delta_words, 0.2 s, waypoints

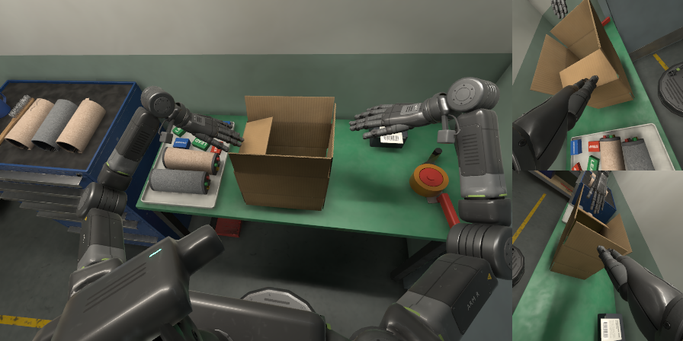R 282 641 468, -3 100 2, -88 -4 48, 28, tips 56 104 74, 27 143 97, 4 151 105, -18 145 98, -40 123 85. L -233 689 525, -14 99 -2, -98 -14 -13, 30, tips 56 -104 75, 27 -143 97, 4 -153 103, -17 -142 101, -40 -123 85. Base. Camera 945, -10 84 53, 99 12 0

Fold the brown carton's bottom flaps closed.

R right 0 open 1t500500500i500500500m500503496r500500500l500499501 L right 3 down 19 near 1 close 1t500500500i500500500m500500500r500497495l500500500 B500500500
